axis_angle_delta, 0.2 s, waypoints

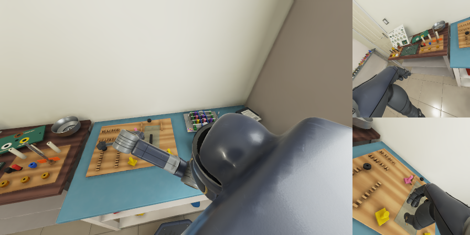R 478 -225 118, 0 -1 -100, 76 -65 1, 23, tips 15 28 124, 24 66 125, 7 66 125, -10 40 66, -21 39 59. L 354 395 373, 0 0 -100, -100 0 0, 96, tips 15 12 123, 21 -106 124, 4 -106 125, -13 -107 122, -28 -104 102. Base. Head -52 44. Camera 83 -63 693, 44 -57 -70, -79 -62 0

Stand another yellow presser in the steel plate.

right position: 0.6 4.0 -1.5; rotation: 0.16 0.18 -0.97 2.1; gripper: 2.3; thumb: 0.0 0.0 0.0; index: 0.0 0.0 0.0; middle: 0.0 0.0 0.0; ring: 0.0 0.0 0.0; little: 0.1 0.0 0.0
left position: 0.0 0.0 0.0; rotation: 0.27 -0.96 -0.07 0.1
base: 0.0 0.0 0.0
